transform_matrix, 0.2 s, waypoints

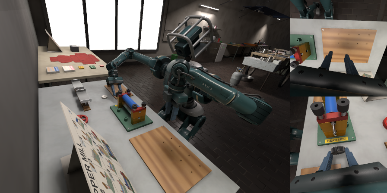R 428 -203 54, 5 66 -75, 99 4 10, 40. L 388 265 174, -1 1 -100, 20 98 0, 38. Base. Camera 790 593 522, -53 -70 -48, -82 56 11
right matrix: -0.096 0.994 0.050 0.428 0.752 0.039 0.658 -0.203 0.653 0.100 -0.751 0.054; gripper: 0.040
left matrix: -0.979 0.204 -0.010 0.388 0.204 0.979 0.005 0.265 0.011 0.003 -1.000 0.174; gripper: 0.038
base: 0.000 0.000 0.000

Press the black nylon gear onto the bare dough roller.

right matrix: 0.000 1.000 0.000 0.424 0.711 0.000 0.703 -0.163 0.703 0.000 -0.711 0.041; gripper: 0.030
base: 0.001 0.000 0.000
